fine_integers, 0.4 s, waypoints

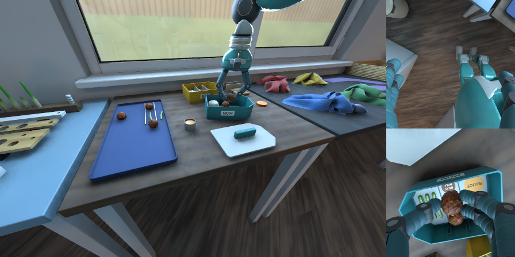R 386 -482 90, 0 0 -100, 85 53 0, 24, tips 0 -21 145, 12 19 146, -12 20 146. L 298 239 424, 0 0 -100, 0 -100 0, 126, tips 0 75 145, 12 -74 147, -12 -74 147. Base. Head -46 36. Camera 169 -63 266, 57 -58 -58, -72 -70 0
38601,-48198,9007,15167,27458,2,2366,0,-2095,14535,1152,1924,14595,-1152,2039,14642,29810,23877,42434,-31408,1,-23,12610,0,7515,14544,1152,-7406,14654,-1151,-7407,14654,0,0,0,-7991,6219

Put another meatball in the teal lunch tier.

38458,-49076,8924,15304,27332,-92,888,0,-1788,14377,1151,1743,14558,-1151,1745,14559,29820,23898,42433,-31404,3,-23,12610,0,7515,14544,1152,-7406,14654,-1151,-7407,14654,2,-4,0,-7987,6219
